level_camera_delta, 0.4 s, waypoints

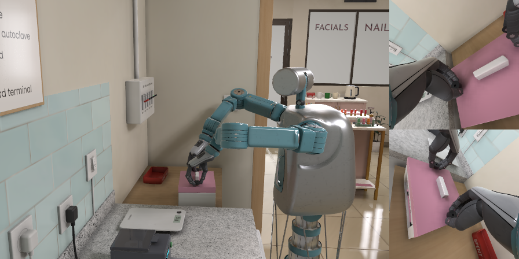R 19 525 1628, 0 100 0, -76 0 -65, 18, tips 16 31 124, 21 63 125, 4 63 125. L 16 525 1451, 0 100 0, 98 0 20, 18, tips 16 -31 124, 21 -63 124, 4 -63 124. Base. Camera 1508, 0 20 98, 100 -1 0

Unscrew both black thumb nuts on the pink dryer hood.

R500499500499440501485t501520493i499486495m501493497 L499500498500439500485t501479493i500510496m501507498 B500500500
